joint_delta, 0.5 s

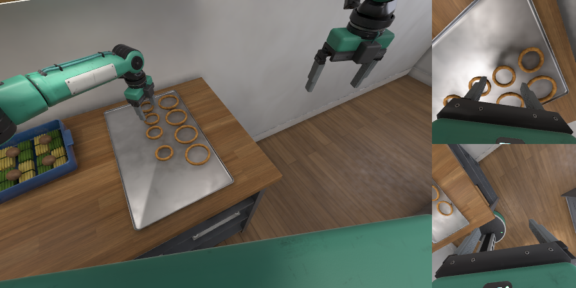R joints -21 131 24 115 124 -72 36, 489 -352 296, 0 0 -100, 0 -100 0, 110. L joints 84 26 -94 68 88 -81 108, 725 174 61, 0 -1 -100, 91 -40 0, 77. Torso joints 663. Base. Camera 129 -11 585, 60 -8 -80, -14 -99 0

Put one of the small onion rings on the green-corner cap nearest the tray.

L485492497486489511497497 B500500500
